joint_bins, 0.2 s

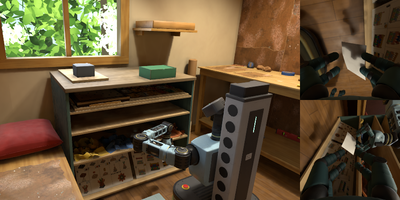R joints 46 82 -91 136 -118 -17 170, 370 -87 306, 50 85 -14, 7 12 99, 21, tips 19 -18 131, 19 19 131, -19 19 131, -19 -19 131. L joints 91 31 -90 103 91 -90 -117, 440 72 309, 0 0 -100, 99 -16 0, 44, tips 19 30 114, 19 -30 114, -19 -30 114, -19 30 114. Torso joints 36. Base. Camera -752 958 1180, 81 -50 -29, -51 -86 4

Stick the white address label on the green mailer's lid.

128 128 128 128 128 128 128 50 128 128 128 128 128 128 128 128 128 128 128 128 130 125 132 126 130 124 102 101 128 128 128 128 128 128 128 128 128 128 128 128 128 128 128 128
